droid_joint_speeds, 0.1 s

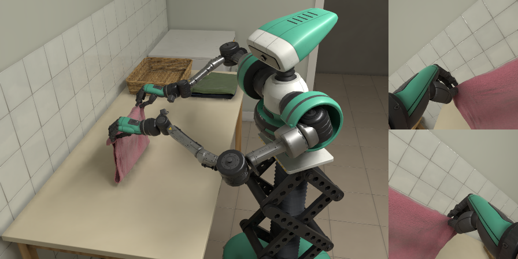R joints -51 87 43 129 -1 -63 99, 522 -421 235, 60 -26 -76, 65 -40 65, 1, tips 14 37 124, 22 52 126, 2 53 128, -13 47 122, -28 49 109. L joints 72 5 -72 75 1 -42 67, 650 -178 236, 57 -34 -75, -69 31 -66, 0, tips 16 -43 122, 21 -60 126, 3 -55 125, -13 -49 121, -28 -51 109. Torso joints 270. Base. Camera 676 1178 1046, -21 -83 -52, -96 27 -4

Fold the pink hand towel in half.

[-0.10, -0.19, -0.11, 0.25, -0.37, -0.15, 0.14, 1.00, 0.000, 0.000, 0.000, 0.000, 0.000, 0.000, 0.000, 0.000, 0.000, 0.000, 0.000, 0.000, 0.000, 0.000, 0.000, -0.14, 0.28, -0.14, 0.50, -0.37, -0.16, 0.27, 1.00, 0.000, 0.000, 0.000, 0.000, 0.000, 0.000, 0.000, 0.000, 0.000, 0.000, 0.000, 0.000, 0.000, 0.000, 0.000, 0.001, 0.000, 0.000, 0.00]
